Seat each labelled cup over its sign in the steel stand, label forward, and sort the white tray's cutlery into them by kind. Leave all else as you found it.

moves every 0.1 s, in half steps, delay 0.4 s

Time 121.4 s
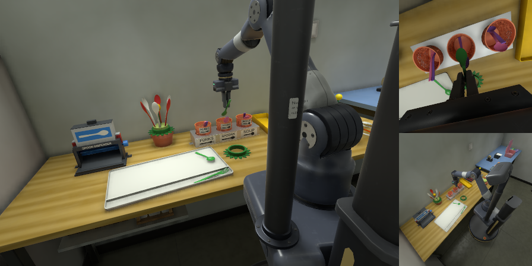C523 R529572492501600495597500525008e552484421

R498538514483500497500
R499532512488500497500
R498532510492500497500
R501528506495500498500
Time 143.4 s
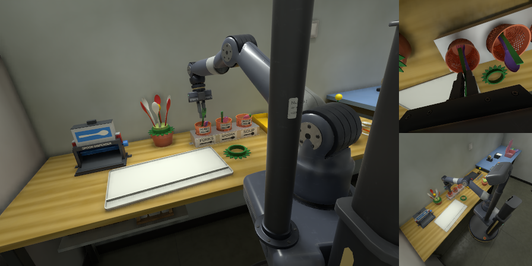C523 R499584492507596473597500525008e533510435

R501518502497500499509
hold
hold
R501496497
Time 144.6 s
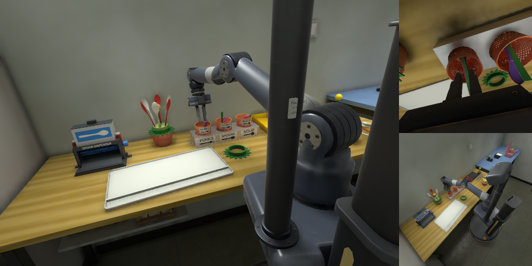C523 R499585495507596473597500525017e533514436

R509474472535500510539
R510480469535500510500
R511484466537500509500
R510486465537500509500
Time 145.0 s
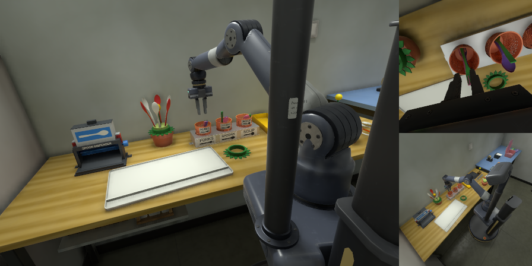C523 R499576491500600498597500525030e538490422

R510490465535500508500
R511492466535502508500
R511492466535502510500
R512492464537500509500
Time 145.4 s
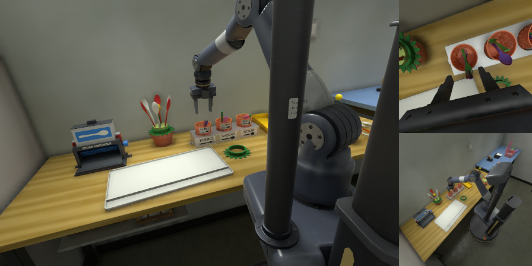C523 R501573484493596526597500526060e544475406

R510492465535500508500
R508492470527500507500
R508494474522500505500
R507496481518500505500
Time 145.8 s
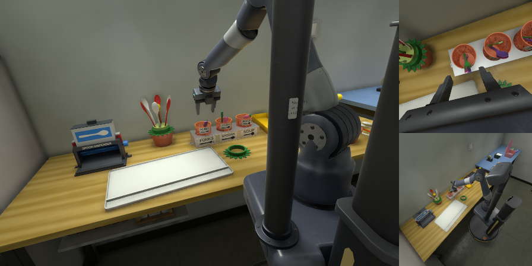C523 R503571477487585551597499525060e549468393

R504498485513500505500
R502498490508500503500
R502496495
hold
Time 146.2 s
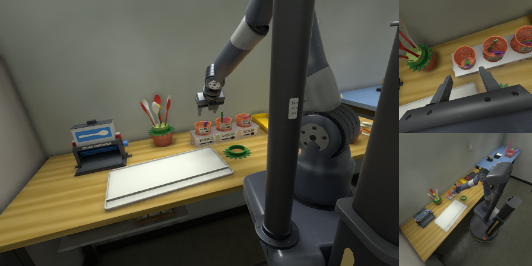C523 R505570472484575564597499525060e551466388

hold
R503500501501500502500
hold
hold
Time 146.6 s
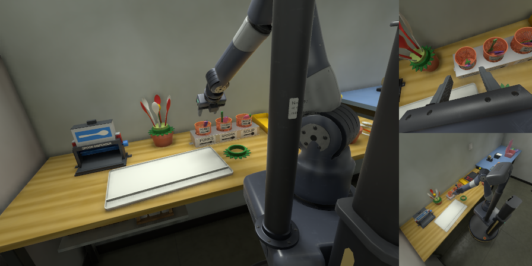C523 R505570470482571568597500525060e551465386

R502498499
hold
hold
hold
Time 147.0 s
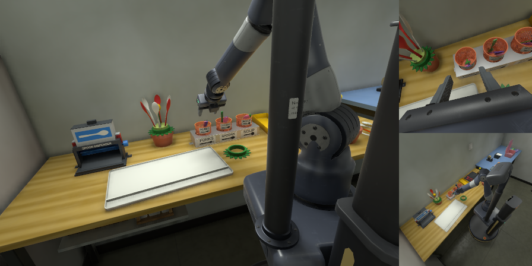C523 R505570470482571568597500525060e552465387

hold
hold
hold
hold
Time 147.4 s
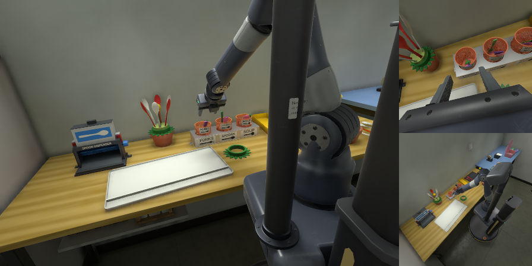C523 R505570470482571568597500525060e552465387

hold
hold
hold
hold
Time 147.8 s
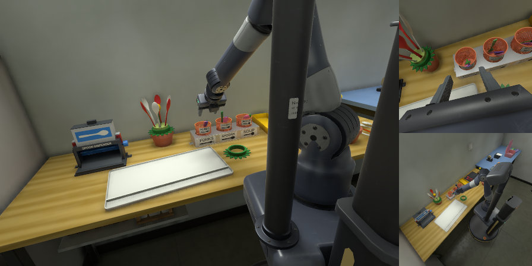C523 R505570470482571568597500525060e552465387

done
